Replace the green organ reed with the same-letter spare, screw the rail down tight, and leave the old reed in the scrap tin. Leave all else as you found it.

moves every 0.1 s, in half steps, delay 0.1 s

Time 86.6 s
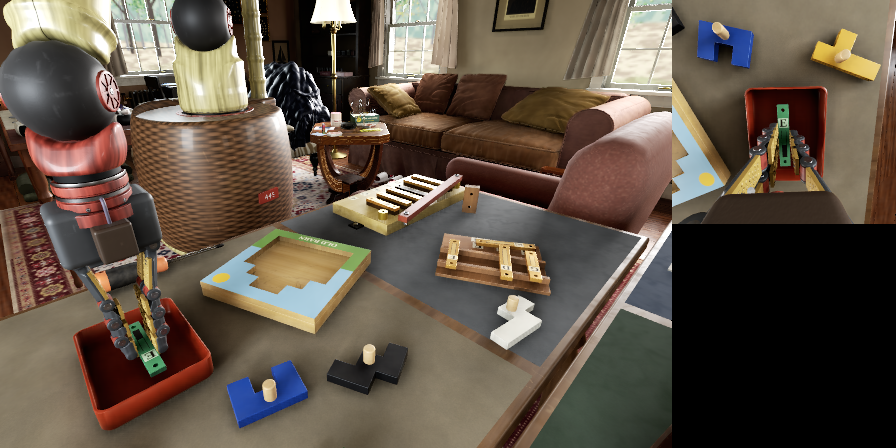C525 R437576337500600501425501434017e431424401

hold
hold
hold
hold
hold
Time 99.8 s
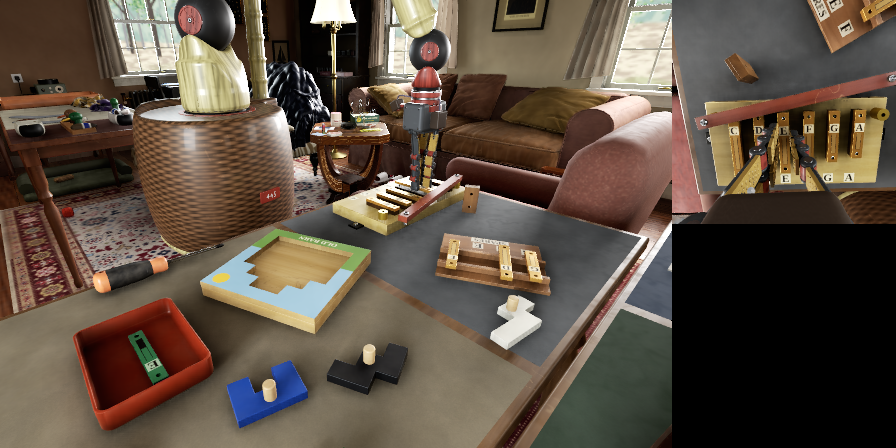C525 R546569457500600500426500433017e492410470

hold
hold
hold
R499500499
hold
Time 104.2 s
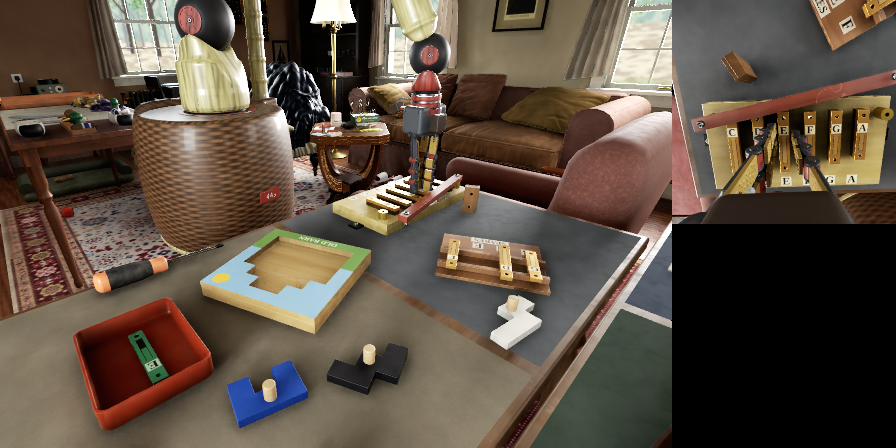C525 R546570457500600500425500434024e493412469

R496474496501504499510
R494462484501518499500
R488462470500536500500
R486470453500558500500
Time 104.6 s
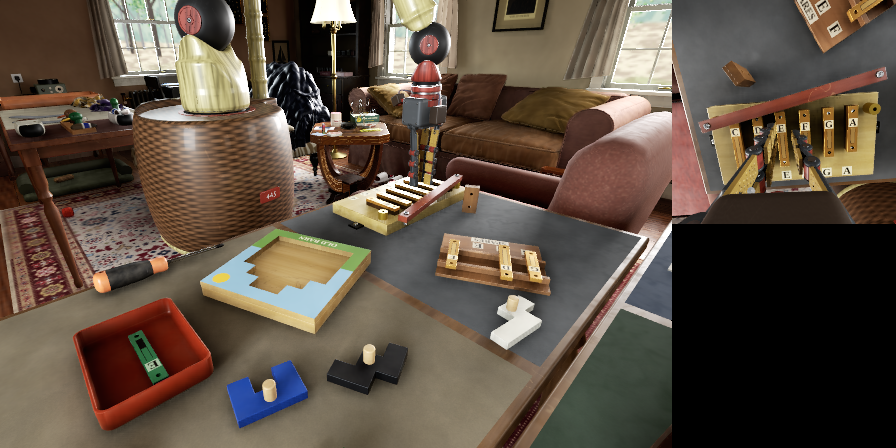C525 R545564455500600500420501441025e490408469

R481486438501578501500
R480494428501588501500
R482498424500592500500
R480498426500592500500
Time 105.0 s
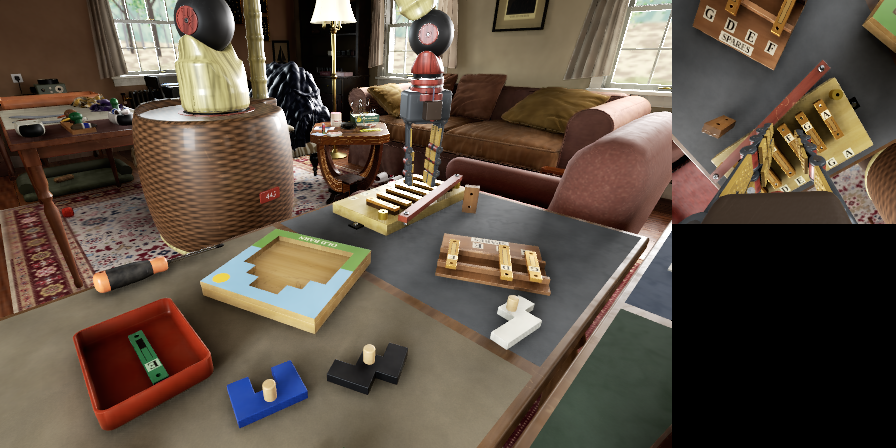C525 R542561442500600501400500492034e486406463

R479500430500590500500
R482508440499578501500
R486520453499562501500
R491530470500538500500
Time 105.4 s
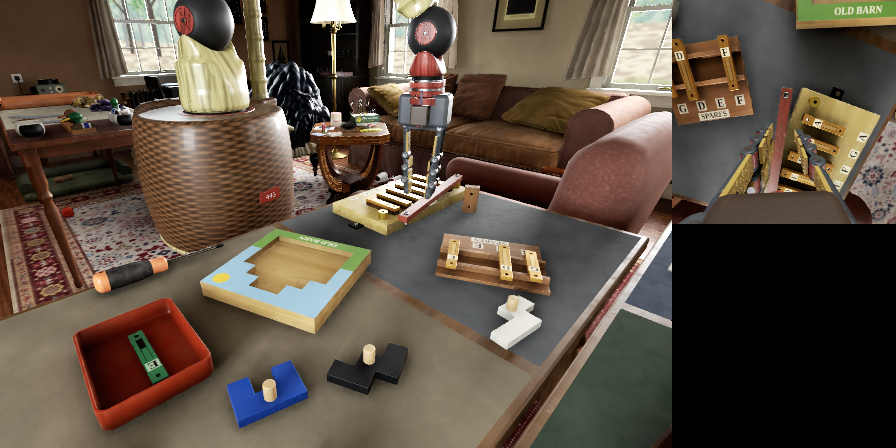C525 R539562428500600501413499550034e485407456

R495534486500518500500
R496530496500506500500
R497518500499502499481
hold
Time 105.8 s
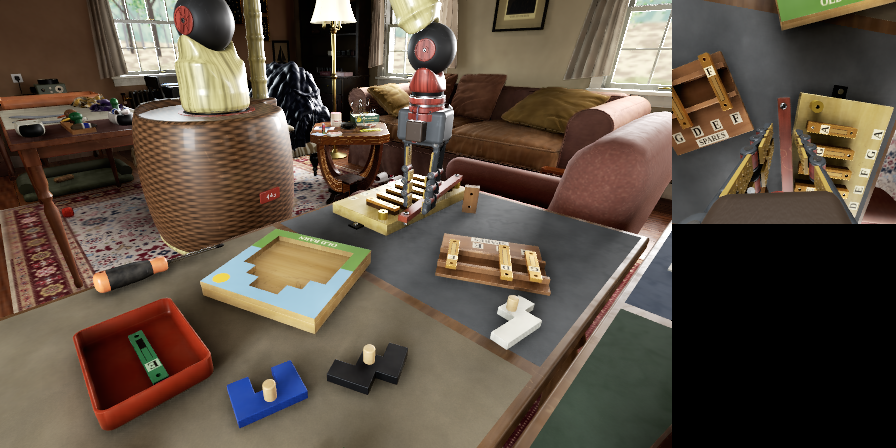C525 R539568425500600501421499561034e487411452

hold
hold
hold
R499502499
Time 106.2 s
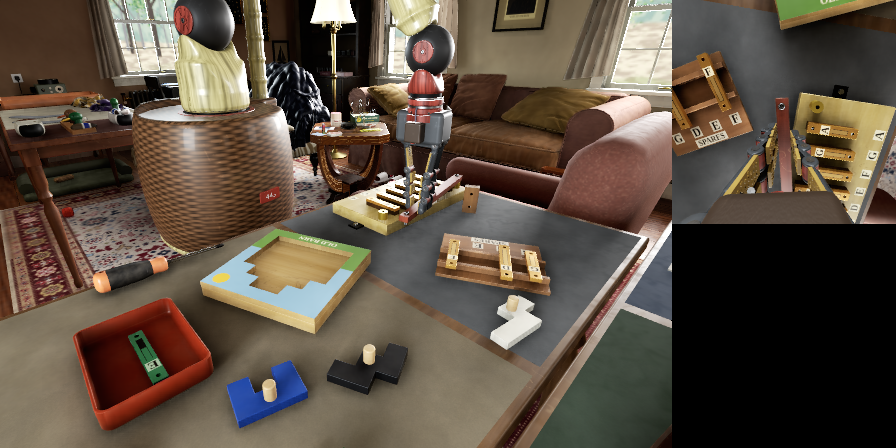C525 R538568426500600501421500561020e487411452

hold
hold
R497502500500500500500
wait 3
R499498501499500501500
R499494501497500503500
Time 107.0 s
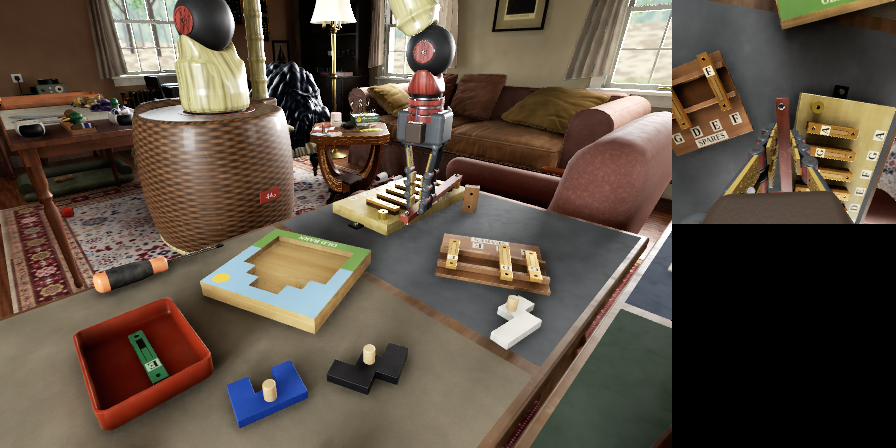C525 R538568425500600501421499561019e488412452

R497490503496500504500
R494488505496502504500
R488490511496506504500
R482492516497510503500
